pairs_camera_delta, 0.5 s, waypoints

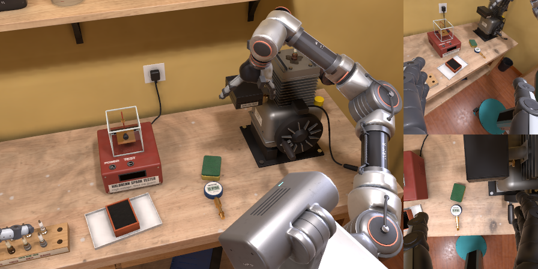R 137 -127 1259, -12 47 87, 97 -13 21, 126, tips 0 -76 145, 23 74 147, 0 74 147, -23 74 147. L -385 158 792, 48 -15 86, 87 19 -45, 126, tips 0 76 145, 23 -74 147, 0 -74 147, -23 -74 147. Base. Camera 2012, -1 -74 -68

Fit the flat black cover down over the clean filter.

R: position x=-2 y=+27 z=-38 rotation rx=-0.8 ry=-0.9 rz=+0.5 thumb thumb_x=+0 thumb_y=+0 thumb_z=+0 index index_x=+0 index_y=+0 index_z=+0 middle middle_x=+0 middle_y=+0 middle_z=+0 ring ring_x=+0 ring_y=+0 ring_z=+0 | L: position x=+0 y=+0 z=+0
